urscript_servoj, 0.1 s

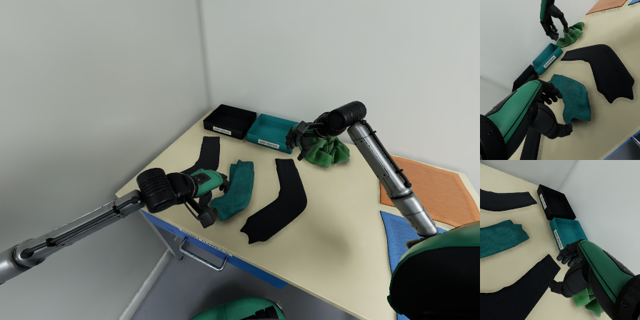R joints 16 43 1 113 41 -82 11, 501 -332 931, -1 0 -100, 100 8 -1, 45, tips 15 17 124, 21 77 125, 5 77 125, -12 78 121, -27 79 109. L joints 53 38 -70 121 37 -59 28, 409 -37 886, 9 -9 -99, -63 77 -13, 60, tips 15 -9 124, 21 -84 126, 4 -84 125, -13 -84 122, -27 -87 109. Torso joints 274. Base. Head -15 40. Camera 122 -22 1331, 68 -20 -71, -26 -97 2
servoj([0.2856, 0.7455, 0.0201, 1.9744, 0.7237, -1.4341, 0.1850]) # right
rq_move(135) # right
set_thumb([0.015, 0.017, 0.124]) # right
set_index([0.021, 0.077, 0.125]) # right
set_middle([0.005, 0.077, 0.125]) # right
set_ring([-0.012, 0.078, 0.121]) # right
set_little([-0.027, 0.079, 0.109]) # right
servoj([0.9191, 0.6608, -1.2293, 2.1068, 0.6462, -1.0217, 0.4880]) # left
rq_move(96) # left
set_thumb([0.015, -0.009, 0.124]) # left
set_index([0.021, -0.084, 0.126]) # left
set_middle([0.004, -0.084, 0.125]) # left
set_ring([-0.013, -0.084, 0.122]) # left
set_little([-0.027, -0.087, 0.109]) # left
set_torso([0.274])
set_base([0.000, 0.000, 0.0000])
set_head([-0.2631, 0.6964])

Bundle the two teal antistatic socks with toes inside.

set_index([0.021, 0.078, 0.125]) # right
set_middle([0.005, 0.077, 0.126]) # right
set_little([-0.028, 0.079, 0.109]) # right
servoj([0.9837, 0.5489, -1.2161, 2.0318, 0.6757, -1.1608, 0.5379]) # left
set_thumb([0.015, -0.010, 0.124]) # left
set_index([0.021, -0.085, 0.125]) # left
set_middle([0.004, -0.083, 0.125]) # left
set_little([-0.028, -0.086, 0.109]) # left
set_base([0.000, 0.000, 0.0002])
